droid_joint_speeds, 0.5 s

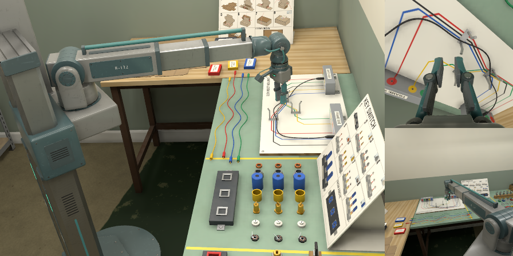R joints 24 87 152 140 0 -86 -21, 743 -304 125, 3 0 -100, 5 100 0, 19. Torso joints 698. Base. Camera -263 -1523 1005, 38 76 -53, 85 -51 -12

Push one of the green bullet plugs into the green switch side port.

[-0.18, -0.02, -0.005, -0.005, 0.01, 0.05, -0.09, 0.80, 0.000, 0.000, 0.000, 0.000]
